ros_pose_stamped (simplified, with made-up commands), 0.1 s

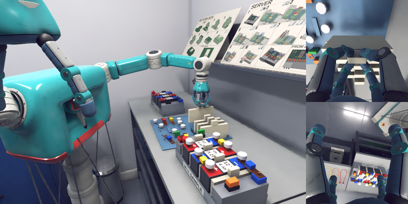R 388 -419 1275, -1 0 -100, 0 100 0, 126, tips 0 -73 123, 72 0 123, 0 72 123, -72 0 123. L 583 331 1009, 0 1 -100, 31 95 1, 17, tips 0 15 122, 16 0 122, 0 -15 122, -15 0 122. Base. Camera 587 -578 1341, -27 91 -32, 96 26 -7
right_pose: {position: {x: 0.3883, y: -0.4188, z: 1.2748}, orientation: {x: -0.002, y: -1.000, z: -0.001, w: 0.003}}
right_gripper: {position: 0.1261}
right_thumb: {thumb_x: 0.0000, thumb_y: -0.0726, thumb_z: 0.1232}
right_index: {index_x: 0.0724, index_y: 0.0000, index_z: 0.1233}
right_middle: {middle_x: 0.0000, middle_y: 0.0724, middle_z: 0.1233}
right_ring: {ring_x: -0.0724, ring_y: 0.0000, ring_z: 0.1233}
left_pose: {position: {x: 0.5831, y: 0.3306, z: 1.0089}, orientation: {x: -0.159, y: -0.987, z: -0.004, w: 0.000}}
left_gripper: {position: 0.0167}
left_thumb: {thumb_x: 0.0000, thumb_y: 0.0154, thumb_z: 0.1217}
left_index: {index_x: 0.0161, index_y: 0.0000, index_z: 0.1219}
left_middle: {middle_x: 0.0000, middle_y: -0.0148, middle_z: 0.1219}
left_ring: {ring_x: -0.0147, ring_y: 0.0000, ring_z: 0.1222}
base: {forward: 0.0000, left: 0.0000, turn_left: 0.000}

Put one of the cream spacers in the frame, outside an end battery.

right_pose: {position: {x: 0.3879, y: -0.4185, z: 1.2749}, orientation: {x: -0.002, y: -1.000, z: -0.001, w: 0.003}}
right_index: {index_x: 0.0723, index_y: 0.0000, index_z: 0.1233}
right_middle: {middle_x: 0.0000, middle_y: 0.0723, middle_z: 0.1233}
right_ring: {ring_x: -0.0723, ring_y: 0.0000, ring_z: 0.1233}
left_pose: {position: {x: 0.5492, y: 0.3662, z: 1.0264}, orientation: {x: -0.155, y: -0.988, z: -0.004, w: 0.001}}
left_gripper: {position: 0.0021}
left_thumb: {thumb_x: 0.0000, thumb_y: -0.0033, thumb_z: 0.1100}
left_index: {index_x: -0.0115, index_y: 0.0000, index_z: 0.1033}
left_middle: {middle_x: 0.0000, middle_y: 0.0129, middle_z: 0.1031}
left_ring: {ring_x: 0.0139, ring_y: 0.0000, ring_z: 0.1026}
base: {forward: 0.0003, left: 0.0000, turn_left: 0.000}
